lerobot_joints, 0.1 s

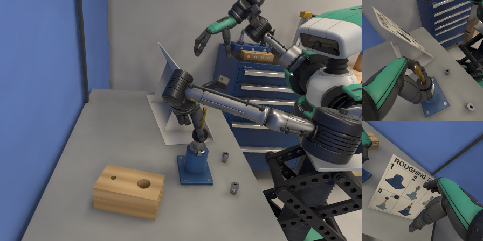R joints 129 36 -77 102 -93 93 -124, 495 -48 1150, 0 0 -100, 98 21 0, 96, tips 15 -12 123, 21 106 124, 4 106 125, -13 107 122, -28 104 102. L joints 122 52 -106 71 143 -94 -54, 511 253 997, -38 -4 -92, -14 99 2, 40, tips 15 -17 125, 24 -71 125, 7 -73 125, -10 -43 56, -22 -42 51. Torso joints 177. Base. Camera 552 892 1392, 3 -87 -50, -99 -9 11
{"right_j1.pos": 129.1, "right_j2.pos": 35.6, "right_j3.pos": -76.6, "right_j4.pos": 102.4, "right_j5.pos": -93.0, "right_j6.pos": 92.5, "right_j7.pos": -123.9, "right_grip.pos": 100, "right_thumb_x.pos": 15.0, "right_thumb_y.pos": -12.0, "right_thumb_z.pos": 123.1, "right_index_x.pos": 21.1, "right_index_y.pos": 105.7, "right_index_z.pos": 124.2, "right_middle_x.pos": 4.0, "right_middle_y.pos": 106.3, "right_middle_z.pos": 125.3, "right_ring_x.pos": -12.5, "right_ring_y.pos": 106.7, "right_ring_z.pos": 121.6, "right_little_x.pos": -28.1, "right_little_y.pos": 104.4, "right_little_z.pos": 102.2, "left_j1.pos": 121.9, "left_j2.pos": 52.1, "left_j3.pos": -106.5, "left_j4.pos": 70.5, "left_j5.pos": 143.3, "left_j6.pos": -94.1, "left_j7.pos": -54.1, "left_grip.pos": 42, "left_thumb_x.pos": 15.1, "left_thumb_y.pos": -16.8, "left_thumb_z.pos": 124.6, "left_index_x.pos": 23.8, "left_index_y.pos": -71.0, "left_index_z.pos": 125.4, "left_middle_x.pos": 6.7, "left_middle_y.pos": -73.2, "left_middle_z.pos": 125.3, "left_ring_x.pos": -10.1, "left_ring_y.pos": -42.8, "left_ring_z.pos": 55.6, "left_little_x.pos": -22.0, "left_little_y.pos": -41.9, "left_little_z.pos": 51.0, "t1.pos": 177.0, "forward.pos": 0.0, "left.pos": 0.0, "turn_left.pos": 0.0}

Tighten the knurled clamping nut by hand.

{"right_j1.pos": 129.1, "right_j2.pos": 35.7, "right_j3.pos": -76.6, "right_j4.pos": 102.6, "right_j5.pos": -93.0, "right_j6.pos": 92.5, "right_j7.pos": -123.9, "right_grip.pos": 100, "right_thumb_x.pos": 14.9, "right_thumb_y.pos": -12.0, "right_thumb_z.pos": 123.1, "right_index_x.pos": 21.1, "right_index_y.pos": 105.6, "right_index_z.pos": 124.3, "right_middle_x.pos": 3.9, "right_middle_y.pos": 106.3, "right_middle_z.pos": 125.3, "right_ring_x.pos": -12.6, "right_ring_y.pos": 106.7, "right_ring_z.pos": 121.6, "right_little_x.pos": -28.2, "right_little_y.pos": 104.3, "right_little_z.pos": 102.2, "left_j1.pos": 127.5, "left_j2.pos": 63.0, "left_j3.pos": -110.0, "left_j4.pos": 84.4, "left_j5.pos": 139.3, "left_j6.pos": -77.8, "left_j7.pos": -34.7, "left_grip.pos": 46, "left_thumb_x.pos": 15.2, "left_thumb_y.pos": -15.3, "left_thumb_z.pos": 124.6, "left_index_x.pos": 23.8, "left_index_y.pos": -73.5, "left_index_z.pos": 125.4, "left_middle_x.pos": 6.6, "left_middle_y.pos": -75.0, "left_middle_z.pos": 125.4, "left_ring_x.pos": -10.3, "left_ring_y.pos": -42.4, "left_ring_z.pos": 56.0, "left_little_x.pos": -21.4, "left_little_y.pos": -41.1, "left_little_z.pos": 51.3, "t1.pos": 176.9, "forward.pos": -0.1, "left.pos": 0.0, "turn_left.pos": 0.0}
